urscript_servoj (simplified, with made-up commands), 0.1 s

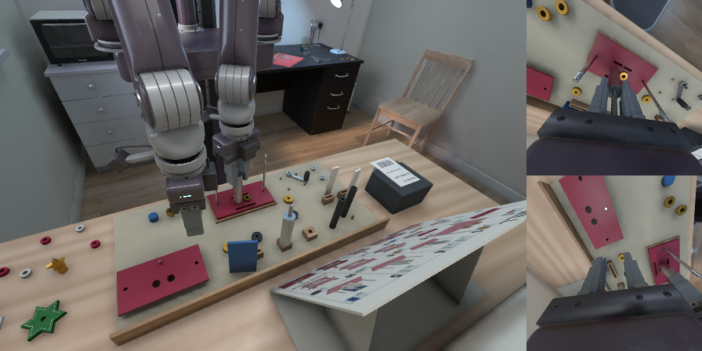R joints -4 47 21 78 0 34 -73, 517 -154 147, 0 0 -100, -98 20 0, 35. L joints -32 45 24 90 1 20 48, 401 -26 111, 0 0 -100, -30 96 0, 24. Torso joints 867. Base. Camera 815 -184 497, -67 37 -65, 44 90 5
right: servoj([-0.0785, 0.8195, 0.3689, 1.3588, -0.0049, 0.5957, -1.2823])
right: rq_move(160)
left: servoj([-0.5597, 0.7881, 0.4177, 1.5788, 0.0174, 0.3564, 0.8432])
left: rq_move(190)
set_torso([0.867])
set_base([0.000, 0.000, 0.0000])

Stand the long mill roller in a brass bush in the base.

left: servoj([-0.5591, 0.7899, 0.4179, 1.5775, 0.0170, 0.3567, 0.8431])
left: rq_move(255)
set_base([0.000, 0.000, -0.0001])
